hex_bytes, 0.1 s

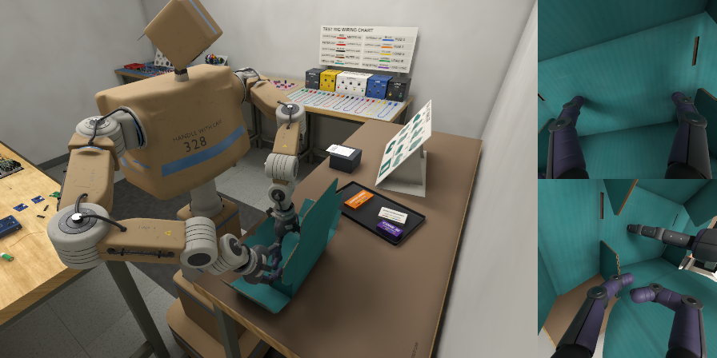R 0 634 505, 49 77 41, 33 -60 73, 0, tips 0 2 145, 0 11 108. L 39 703 632, 10 99 -10, 72 0 69, 126, tips 0 74 146, 0 -73 146. Base. Camera 719, -2 55 83, 100 5 0

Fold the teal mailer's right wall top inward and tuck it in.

800800800800800800FFF8008008008008008008007E97198008008002A680080080080080E7F7800800800
